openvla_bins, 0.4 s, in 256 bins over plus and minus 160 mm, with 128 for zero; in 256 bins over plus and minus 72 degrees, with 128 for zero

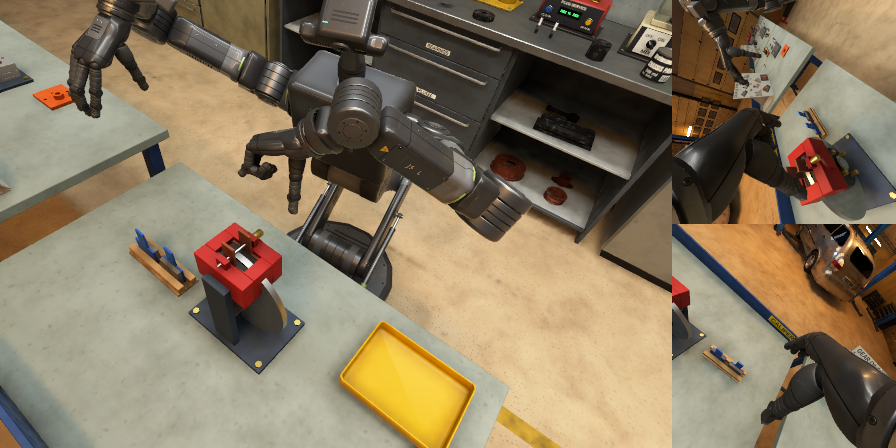R -415 -242 741, -10 66 75, -48 62 -62, 96, tips 15 -12 123, 21 106 124, 4 106 125, -13 107 122, -28 104 102. L -117 -61 662, -36 77 53, 78 55 -28, 72, tips 15 12 123, 15 -105 124, 6 -44 74, -10 -40 66, -21 -39 60. Base. Camera 828, 10 -66 -74

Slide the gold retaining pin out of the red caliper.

128 128 128 128 128 128 255 128 128 128 128 128 128 128 128 128 128 128 128 128 128 128 124 139 138 128 128 128 157 128 121 130 128 140 129 128 128 128 128 128 128 128 128 128 128 128 128
